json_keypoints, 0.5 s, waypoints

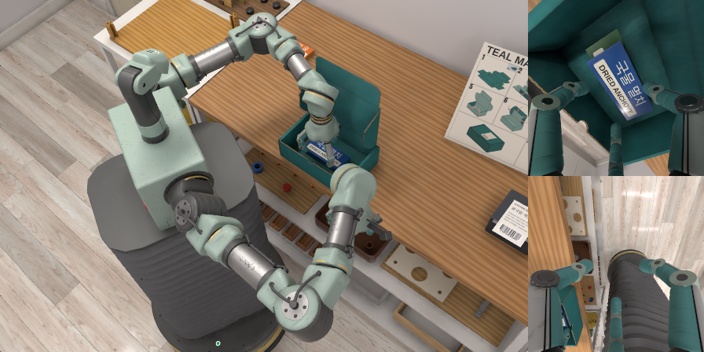R 357 -380 156, 1 0 -100, -100 9 -1, 76, tips 0 -46 146, 40 23 146, -40 23 147. L 446 -55 68, 0 0 -100, 92 39 0, 86, tips 0 52 147, 44 -25 147, -44 -25 147. Base. Camera 38 -902 1346, 14 55 -83, 91 -41 -12
{"right": {"points": [355.8, -380.4, 276.4, 404.6, -384.6, 156.7, 308.9, -375.7, 156.0], "thumb": [0.0, -45.9, 146.2], "index": [39.9, 23.0, 146.5], "middle": [-39.9, 23.3, 146.6]}, "left": {"points": [445.6, -54.7, 187.7, 494.3, -34.4, 67.7, 397.0, -75.8, 67.8], "thumb": [0.0, 51.6, 146.7], "index": [43.6, -25.4, 146.7], "middle": [-43.9, -25.2, 146.8]}, "base": [0.0, 0.0, 0.000]}

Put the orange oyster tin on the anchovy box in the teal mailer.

{"right": {"points": [355.5, -380.7, 276.3, 404.3, -384.9, 156.7, 308.7, -376.0, 155.9], "thumb": [0.0, -46.5, 146.2], "index": [40.0, 22.8, 146.4], "middle": [-40.0, 23.8, 146.7]}, "left": {"points": [365.3, -20.7, 231.4, 414.0, -0.2, 111.3, 316.4, -41.8, 111.5], "thumb": [0.0, 51.3, 146.7], "index": [43.5, -25.3, 146.7], "middle": [-44.2, -25.3, 146.8]}, "base": [0.0, 0.1, 0.000]}
